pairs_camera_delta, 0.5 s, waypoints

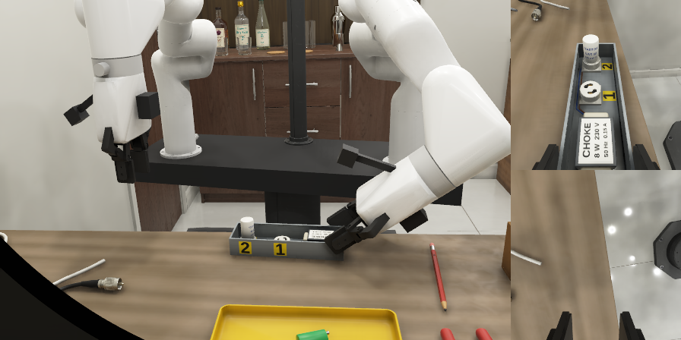R -205 -10 829, 5 94 35, 29 -35 89, 40. L 135 94 783, -74 56 36, 19 -34 92, 60. Camera 1203, -5 -94 -34

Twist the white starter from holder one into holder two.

R: position x=+0 y=+1 z=+0 | L: position x=+23 y=+2 z=-5 rotation rx=-0.1 ry=+0.1 rz=-0.5 grip=-20
